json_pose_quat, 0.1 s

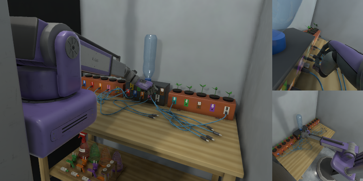R 759 -100 78, 34 -31 -89, -11 -95 29, 0, tips 18 37 104, 19 59 104, 7 32 69, -8 28 64, -17 31 56. Base. Camera -304 -407 444, 89 35 -30, 38 -92 5
{"arm": {"position": [0.759, -0.100, 0.078], "rotation": [0.156, 0.971, -0.029, 0.179], "gripper": 0.000, "thumb": [0.018, 0.037, 0.104], "index": [0.019, 0.059, 0.104], "middle": [0.007, 0.032, 0.069], "ring": [-0.008, 0.028, 0.064], "little": [-0.017, 0.031, 0.056]}, "base": [0.000, 0.000, 0.000]}

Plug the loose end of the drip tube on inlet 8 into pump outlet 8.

{"arm": {"position": [0.767, -0.102, 0.078], "rotation": [0.159, 0.970, -0.032, 0.180], "thumb": [0.020, 0.051, 0.095], "index": [0.021, 0.047, 0.097], "middle": [0.007, 0.032, 0.070], "ring": [-0.009, 0.028, 0.063], "little": [-0.016, 0.031, 0.056]}}
